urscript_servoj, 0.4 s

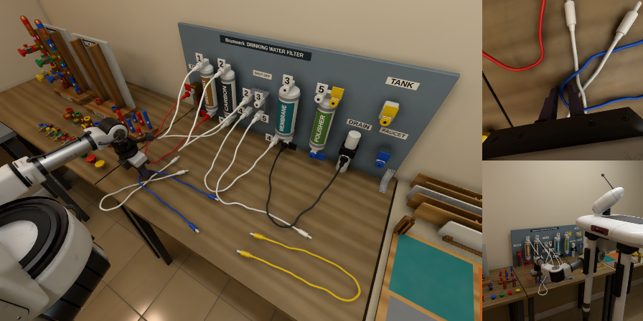R joints -104 81 97 109 -79 -80 -4, 572 346 18, 10 -1 -99, -5 -100 1, 19. Torso joints 670. Base. Camera 294 -296 684, 57 39 -72, 54 -84 -4
servoj([-1.8140, 1.4160, 1.6949, 1.9048, -1.3856, -1.4024, -0.0612])
rq_move(210)
set_torso([0.670])
set_base([0.000, 0.000, 0.0000])

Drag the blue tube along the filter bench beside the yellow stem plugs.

servoj([-1.8144, 1.4153, 1.6953, 1.9058, -1.3836, -1.4020, -0.0624])
rq_move(254)
set_base([0.000, 0.000, 0.0001])
